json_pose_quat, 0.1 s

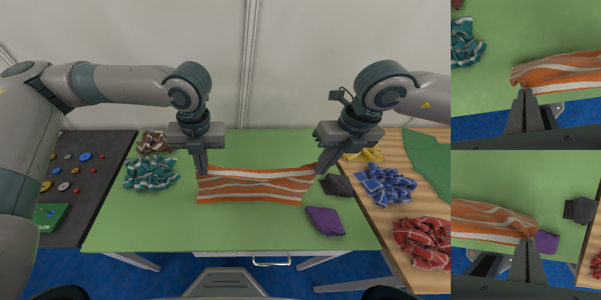R 421 -282 1060, 0 0 -100, 1 -100 0, 2. L 418 66 1059, 0 0 -100, 1 -100 0, 3. Base. Head 0 48. Camera 134 -1 1466, 67 0 -75, 0 -100 0
{"right": {"position": [0.421, -0.282, 1.060], "rotation": [0.002, -1.000, -0.006, 0.001], "gripper": 0.002}, "left": {"position": [0.418, 0.066, 1.059], "rotation": [0.001, -1.000, -0.003, -0.002], "gripper": 0.003}, "base": [0.000, 0.000, 0.000], "head": [0.001, 0.838]}

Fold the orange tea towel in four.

{"right": {"position": [0.443, -0.282, 1.041], "rotation": [0.000, -1.000, -0.004, -0.002], "gripper": 0.000}, "left": {"position": [0.441, 0.067, 1.041], "rotation": [0.000, -1.000, -0.004, -0.003], "gripper": 0.000}}
